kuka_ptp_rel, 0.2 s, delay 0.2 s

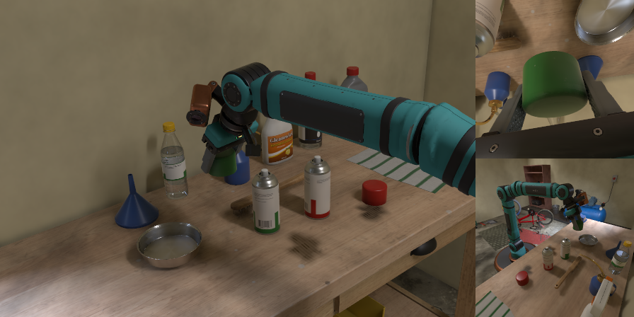R joints -8 3 86 -2 61 3, 797 102 208, 50 5 -87, -10 99 -1, 65. Camera -91 660 707, 75 -51 -43, -59 -81 -6

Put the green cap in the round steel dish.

PTP_REL {A1 -2.28, A2 1.12, A3 2.37, A4 -0.17, A5 -3.51, A6 -0.29}
GRIP(55.3)
